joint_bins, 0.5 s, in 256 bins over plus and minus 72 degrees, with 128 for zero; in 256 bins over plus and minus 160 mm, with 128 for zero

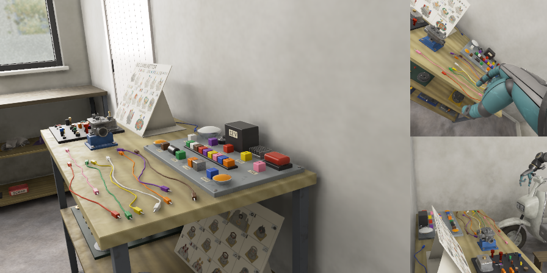R joints 5 -13 -69 104 26 73 -77, 214 -305 308, 2 6 -100, 100 -3 2, 31, tips 13 9 105, 13 68 105, 5 37 62. Torso joints 579. Base. Camera 404 -1427 378, 35 90 -26, 92 -38 -6

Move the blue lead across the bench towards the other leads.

112 145 121 155 160 103 114 47 128 132 128 128 124 128 128 128 128 128 128 128 128
